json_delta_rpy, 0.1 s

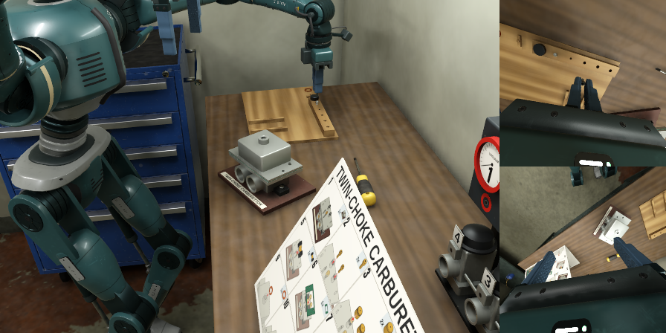R 389 -147 411, 0 0 -100, 0 100 0, 110. L 558 332 118, 0 1 -100, 42 -91 -1, 8. Base. Camera 738 -925 674, -25 80 -54, 96 26 -5

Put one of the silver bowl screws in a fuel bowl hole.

{"left": {"position": {"x": -1.5, "y": -23.4, "z": 5.2}, "rotation": {"roll": 0.0, "pitch": -0.1, "yaw": 2.0}, "grip": 0.00}}
